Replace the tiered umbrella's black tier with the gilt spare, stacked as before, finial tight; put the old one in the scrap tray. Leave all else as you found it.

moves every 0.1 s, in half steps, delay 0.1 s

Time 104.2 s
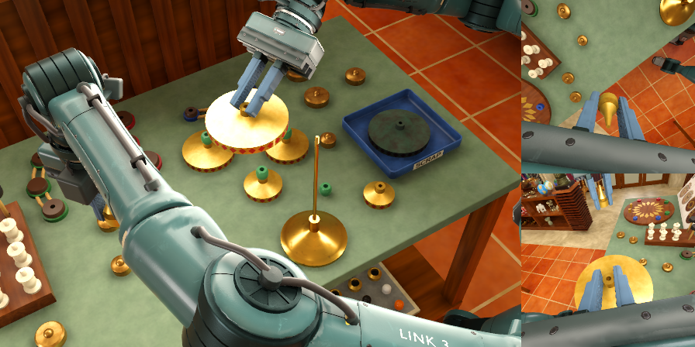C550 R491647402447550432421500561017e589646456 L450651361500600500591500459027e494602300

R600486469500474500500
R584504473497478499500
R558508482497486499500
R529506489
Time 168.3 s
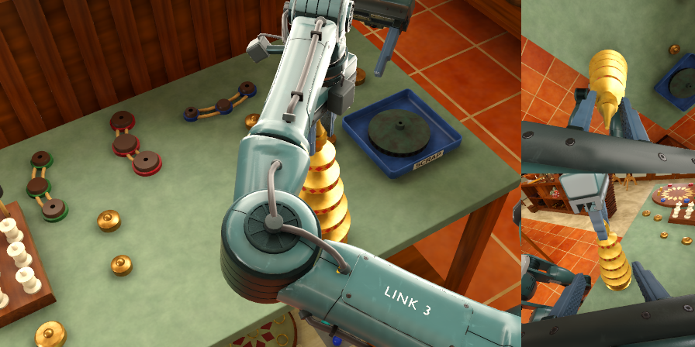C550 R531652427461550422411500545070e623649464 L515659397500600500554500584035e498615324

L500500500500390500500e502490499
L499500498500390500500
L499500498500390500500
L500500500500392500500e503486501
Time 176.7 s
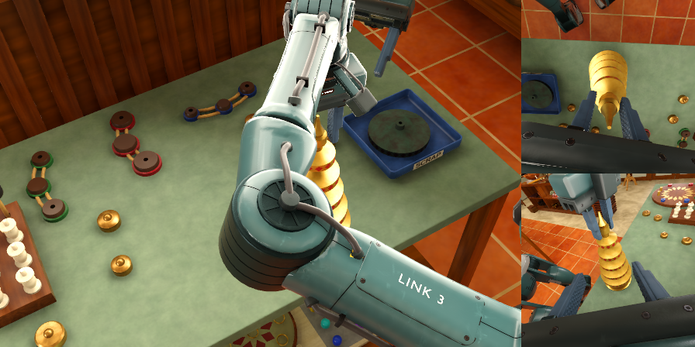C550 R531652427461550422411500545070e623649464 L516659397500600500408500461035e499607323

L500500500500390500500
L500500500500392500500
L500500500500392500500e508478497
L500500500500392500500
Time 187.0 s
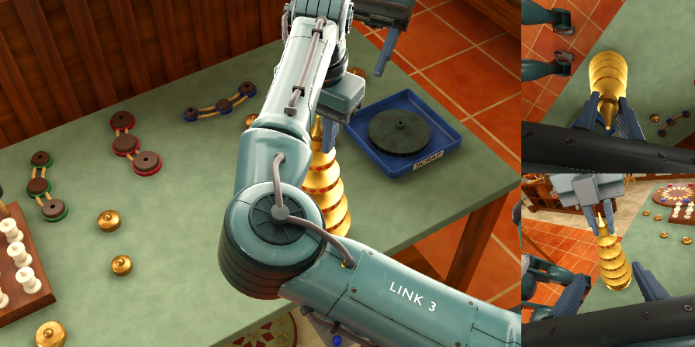C550 R531652427461550422411500545070e623649464 L515659396500600500425500566027e498612323

L504498502499608498500e501506504
L503498501499608498500
L503498501499608498500
L504498499499608498500e499508503
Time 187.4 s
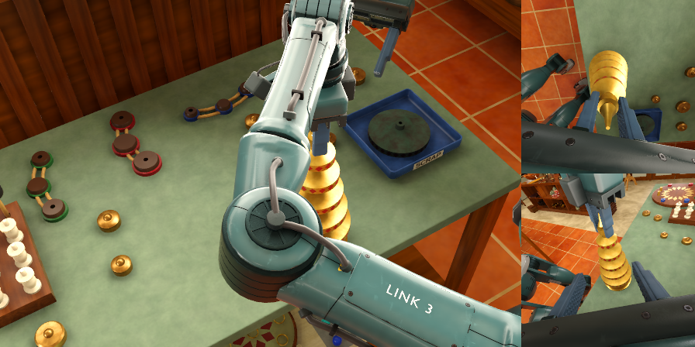C550 R531652427461550423411500545070e623649464 L515659397499600500483500599027e498614324

L504498499499608498500
L504498499499608498500
L504498499499608498500e501506504
L504498499499606498500
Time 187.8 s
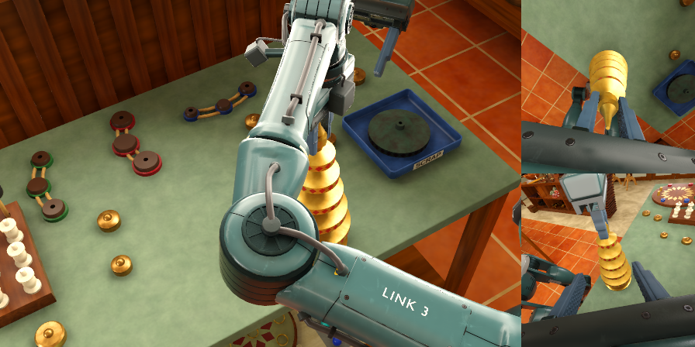C550 R531652427461550422411500545070e623649464 L515660397500600500565500576027e497616324

L504498499499606498500
L504498499499602498500e500504500
L503498498499566498500
hold
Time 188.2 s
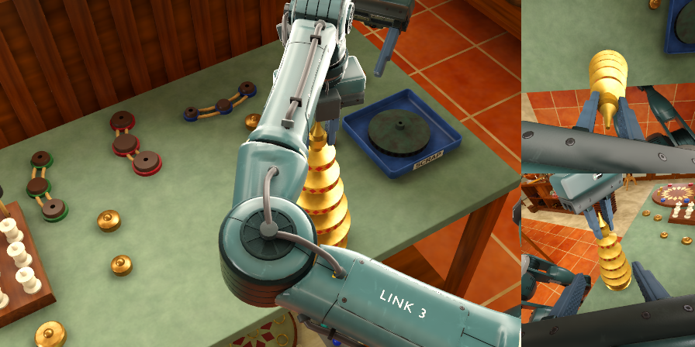C550 R531652427461550422411500545070e623649464 L515660397500600500599500512027e497617324

hold
hold
L502498499500500500515
L502498499500500500508
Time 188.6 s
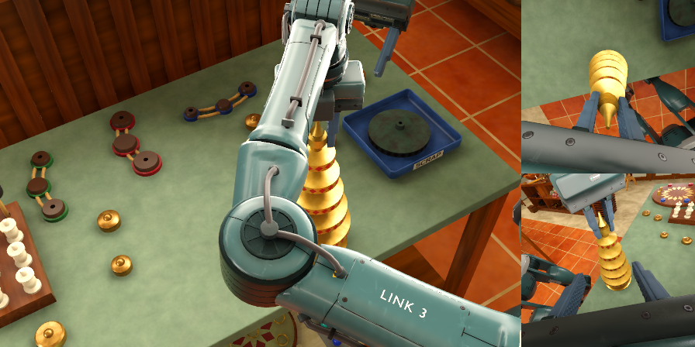C550 R531652427461550422411500545070e623649464 L515660397500600500600500500027e497617324

L502500499
hold
L500502500499474498500
L500500500499432498500
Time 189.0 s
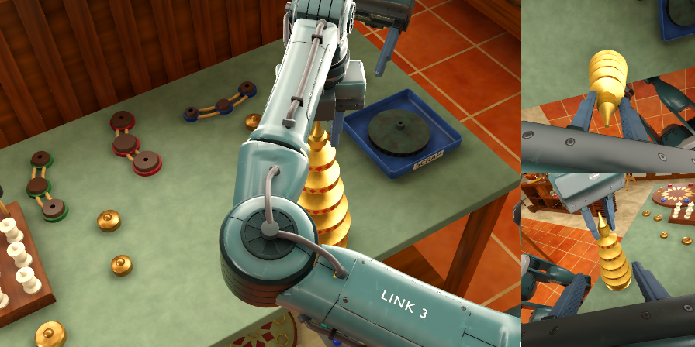C550 R531652427461550423411500545070e623649464 L516659397500600501600500500035e497617324

L500500500500398500500
L500500500500388500500e502488499
L500500500500386500500
L500498500500384500500
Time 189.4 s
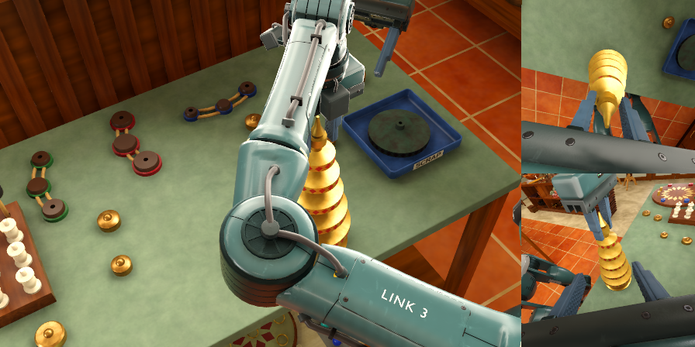C550 R531652427461550422411500545070e623649464 L516659397500600500587500550035e497616324

L500500500500384500500e501490497
L500500500498386501500
L500500500498386501500
L500500500500386500500e502488499
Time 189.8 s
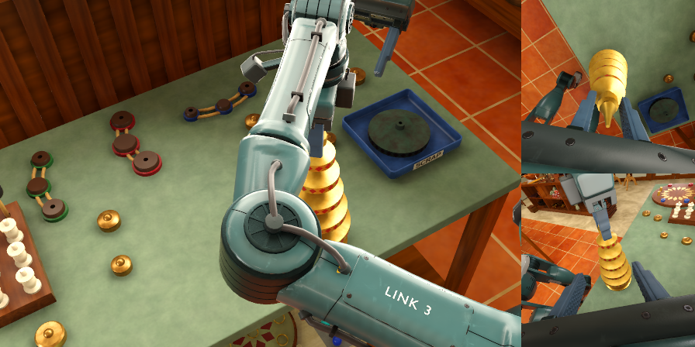C550 R531652427461550422411500545070e623649464 L516659397500600500512500599035e498614324

L500500500500386500500
L500500500500386500500
L500500500500386500500e503484498
L499500498500386500500
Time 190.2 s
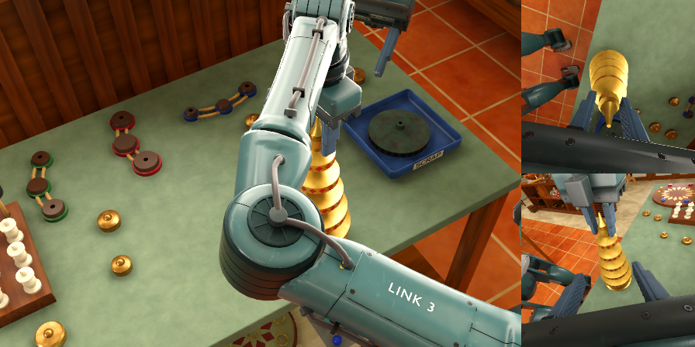C550 R531652427461550422411500545070e623649464 L516659397500600500435500576035e498612324

L500500500500386500500
L500500500500384500500e504486502
L500500500500384500500
L500500500500386500500
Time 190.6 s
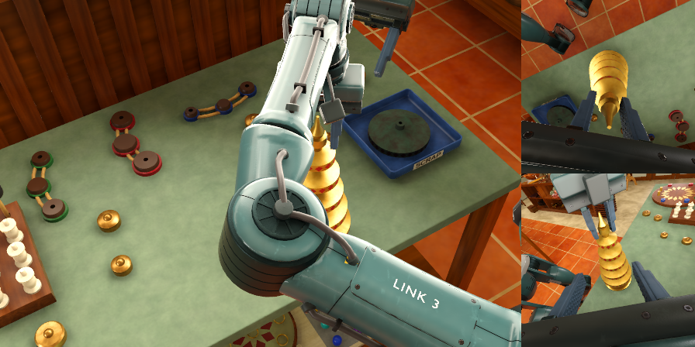C550 R531652427461550422411500545070e623649464 L516659397500600500400500503035e499609323

L500500500500386500500e505482497
L500498500500386500500
L500500500500386500500
L500500500500386500500e506480498
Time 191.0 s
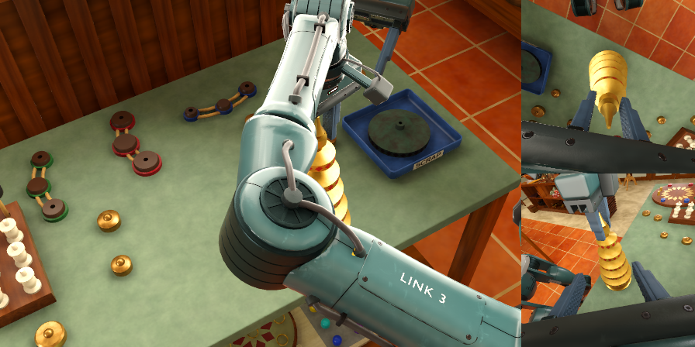C550 R531652427461550422411500545070e623649464 L516659397500600500429500429035e499606323

L500500500500384500500
L500498500500384500500
L500500500500410500500e507484500
L500500500500454500500
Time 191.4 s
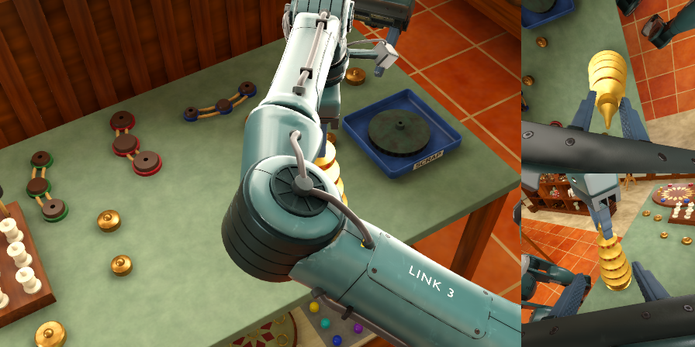C550 R531652427461550422411500545070e623649464 L516659397500600500505500400035e501602323

hold
hold
hold
L499502498500500500497
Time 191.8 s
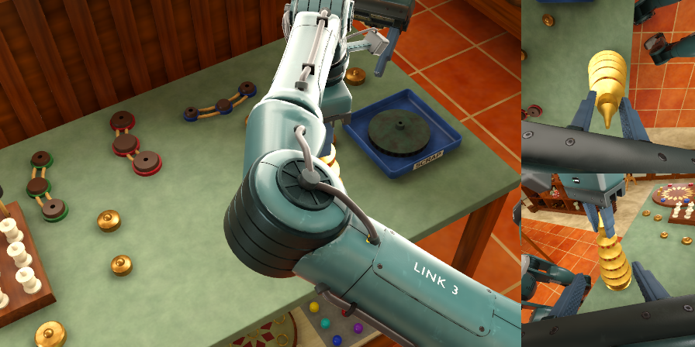C550 R531652427461550422411500545070e623649464 L516659397500600500525500403035e501601323

L497500499500500500465
L497500499
hold
hold
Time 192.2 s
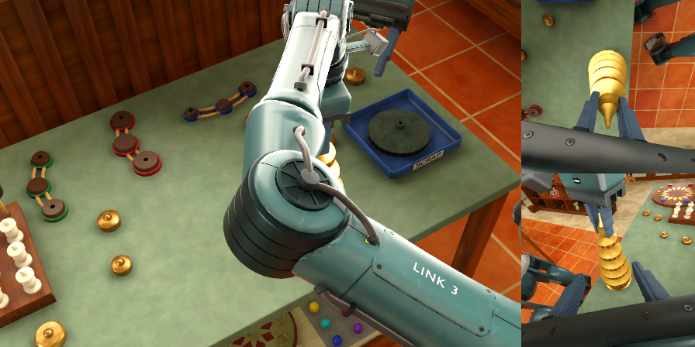C550 R531652427461550422411500545070e623649464 L516659397500600500525500403027e501601322

L499500498500508500500
L499500498500546500500
L499500498500586500500
L499500498500608500500e493516500
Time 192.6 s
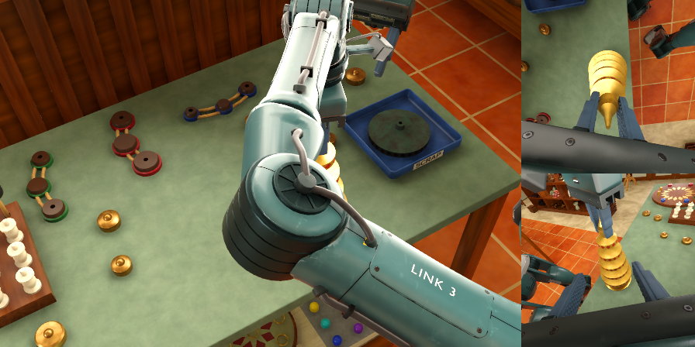C550 R531652427461550422411500545070e623649464 L516659397500600500503500400027e501602322

L499502498500612500500
L499502498500612500500
L500502500500612500500e496518501
L500502500500614500500
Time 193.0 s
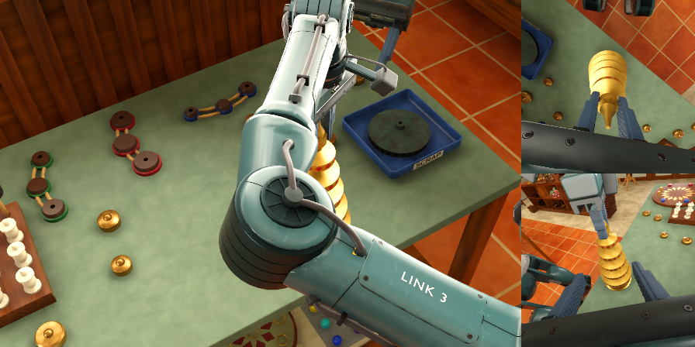C550 R531652427461550422411500545070e623649464 L515659397500600500438500421027e499606323

L500502500500614500500
L500502500500612500500e496514501
L500504500499612498500
L500504500499614498500e498512504
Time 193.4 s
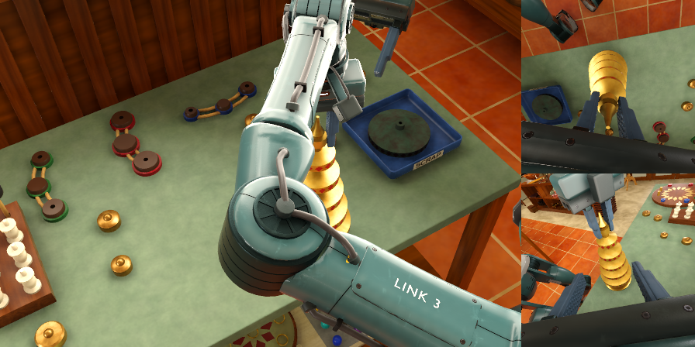C550 R531652427461550423411500545070e623649464 L515659396500600500400500491027e498609323

L500504500499614498500
L500504500499614498500
L500504500499612498500e498512501
L500504500499612498500
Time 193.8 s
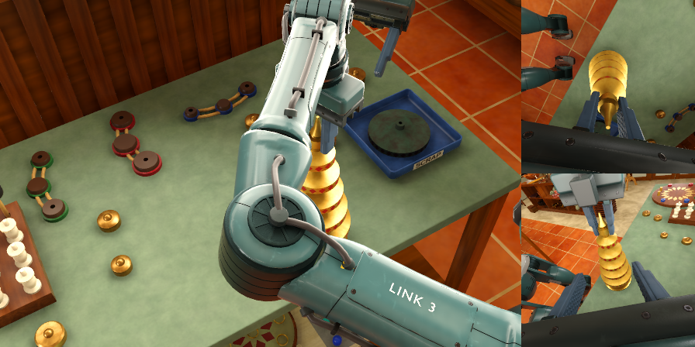C550 R531652427461550423411500545070e623649464 L515660397500600500432499574027e498612323

L503506501499614498500
L502506499499614498500e498514504
L502506499499614498500
L502506499499614498500
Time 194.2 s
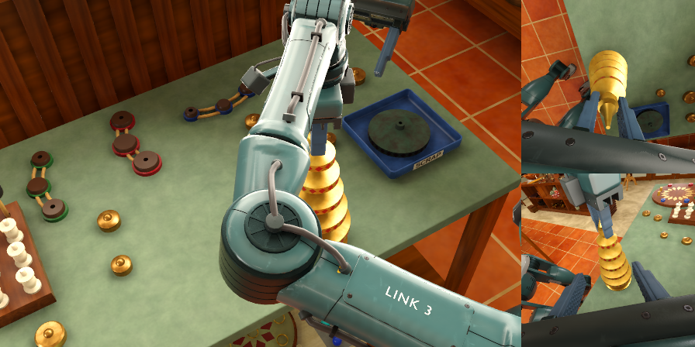C550 R531652427461550422411500545070e623649464 L515660397500600501507499600027e497614324

L502506499499610498500e499510503
L502506499499598498500
L502506499499584498500
L502506499499576498500
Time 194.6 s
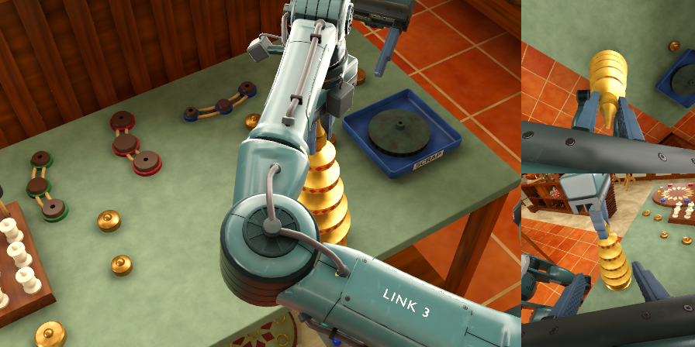C550 R531652427461550422411500545070e623649464 L515660397500600501567500575027e497616324

L502506499500574500500e499502498
L502506499500574500500
L502506499500570500500
L502506499497546499500
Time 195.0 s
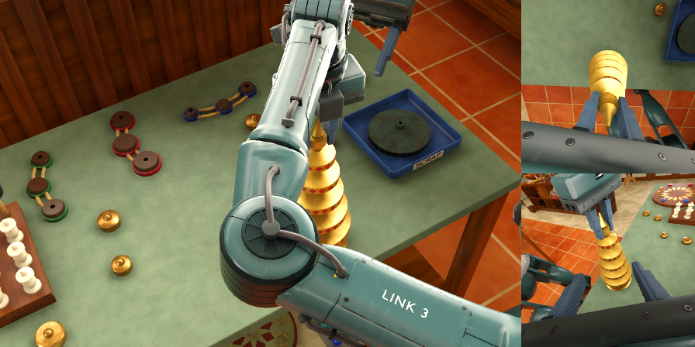C550 R531652427461550422411500545070e623649464 L515660397500600501597500525027e497617324

hold
hold
L502506499500502500500
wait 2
L502506499500514500500
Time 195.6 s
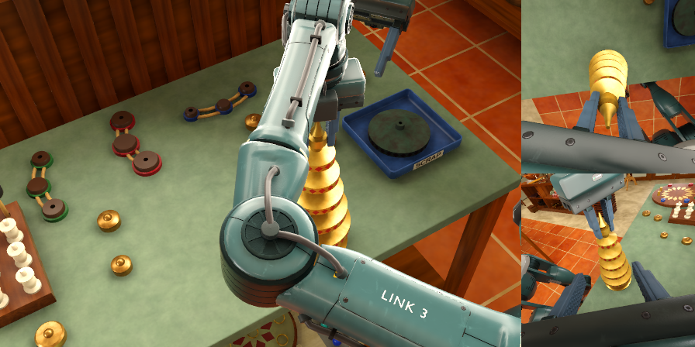C550 R531652427461550422411500545070e623649464 L515660397500600500599500512027e497617324

L502506499500528500500
L502506499500534500500
L502506499499532498500
L502506499499522498500
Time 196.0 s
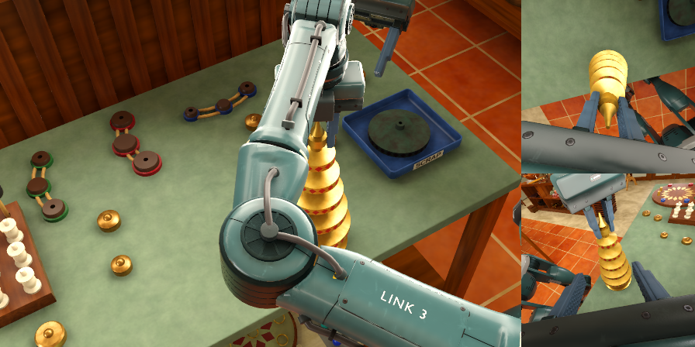C550 R531652427461550422411500545070e623649464 L515660397500600501600500497027e497618324

hold
hold
L502506499500502500516
hold
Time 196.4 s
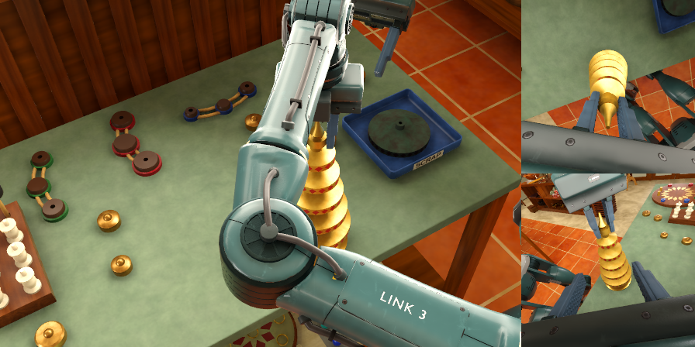C550 R531652427461550423411500545070e623649464 L515660397500600500599500489027e497618324

hold
L500500500
L500496500500500500527
L500480500
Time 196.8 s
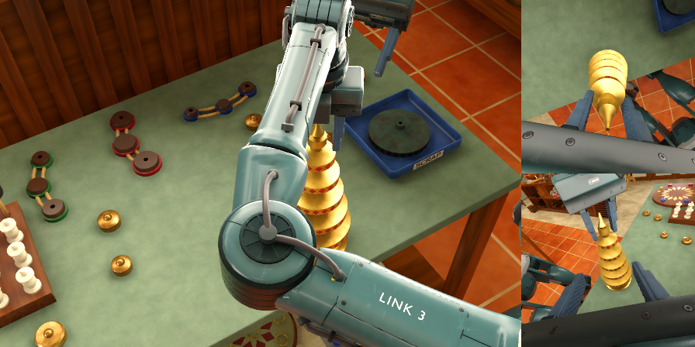C550 R531652427461550422411500545070e623649464 L515660396500600500599500488043e497619324

L500458500
L500432500e509460503
L499418498e512452504
L499428481e504462488
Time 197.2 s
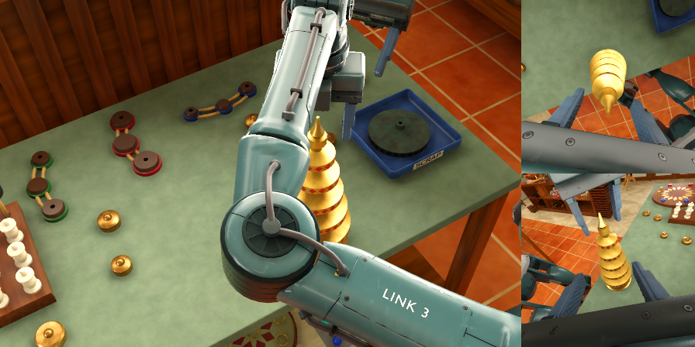C550 R531652427461550422411500545070e623649464 L515655396500600500599500488070e498614325

L498452458e490478465
L494474429
L494484411
L496492403e478484408
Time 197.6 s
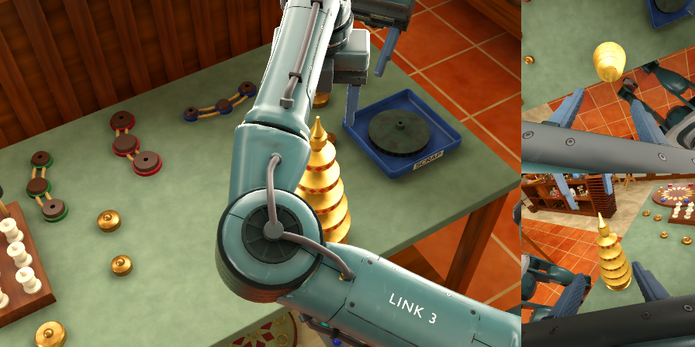C550 R531652427461550422411500545070e623649464 L515641388500600501599500488070e496609318

L495494406499500498500e485480408
L496494425e490490426
L499498450
L498498477
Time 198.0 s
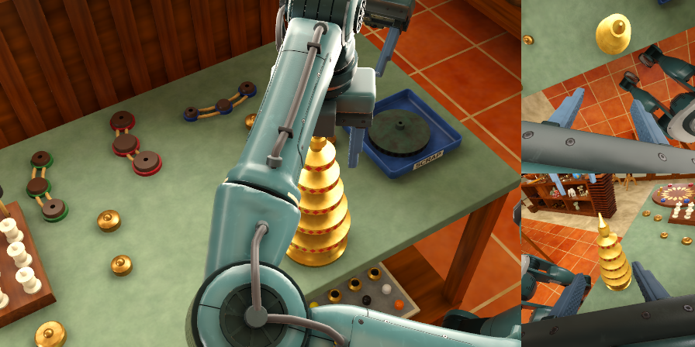C550 R531652427461550422411500545070e623649464 L513639371500600501599500488070e492607300

L499500491
hold
hold
hold
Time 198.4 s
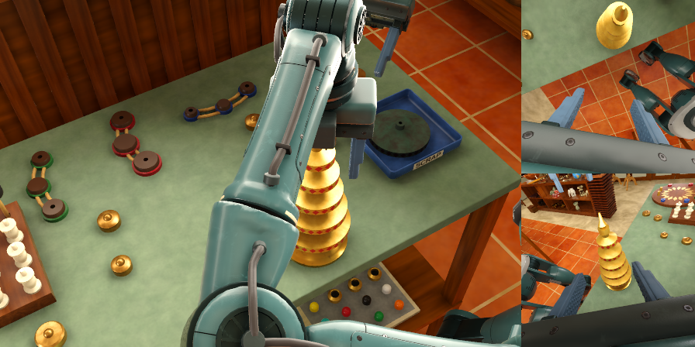C550 R531652427461550422411500545070e623649464 L513639367500600501599500488070e492607297

hold
hold
hold
hold
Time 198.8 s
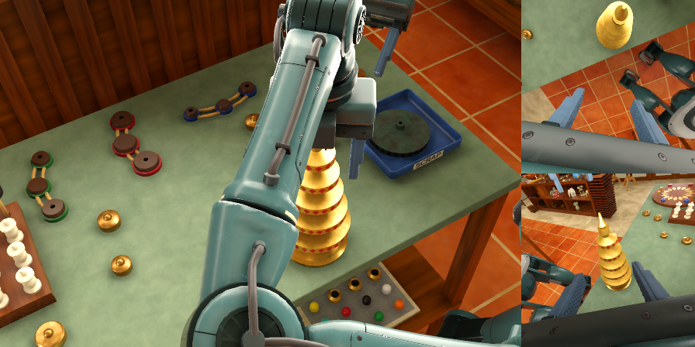C550 R531652427461550422411500545070e623649464 L513639367500600500599500488070e492607297

hold
hold
hold
hold
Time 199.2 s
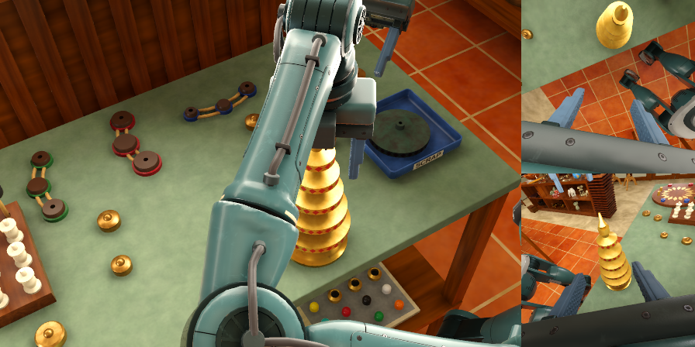C550 R531652427461550423411500545070e623649464 L513639367500600500599500488070e492607297

done
